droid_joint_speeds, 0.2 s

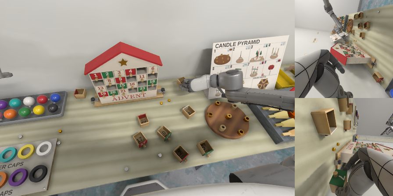R joints 29 72 -66 94 -10 24 1, 614 -315 75, 78 21 -59, -26 97 0, 25, tips 14 22 134, 17 77 136, 7 48 68, -11 47 60. L joints 101 110 -123 113 -16 36 37, 537 397 340, 68 -10 -72, 12 99 -3, 34, tips 13 -16 134, 16 -85 136, 7 -47 80, -11 -43 71. Torso joints 749. Base. Camera 127 -13 659, 59 -11 -80, -18 -98 0

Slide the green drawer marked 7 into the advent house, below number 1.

[0.02, 0.07, -0.02, 0.29, -0.07, -0.25, 0.12, 0.91, 0.000, 0.000, 0.000, 0.000, 0.000, 0.000, 0.000, 0.000, 0.000, 0.000, 0.000, 0.000, 0.00, 0.00, 0.00, 0.00, 0.00, 0.00, 0.00, 0.67, 0.000, 0.000, 0.000, 0.000, 0.000, 0.000, 0.000, 0.000, 0.000, 0.000, 0.000, 0.000, 0.000, 0.000, 0.000, 0.00]
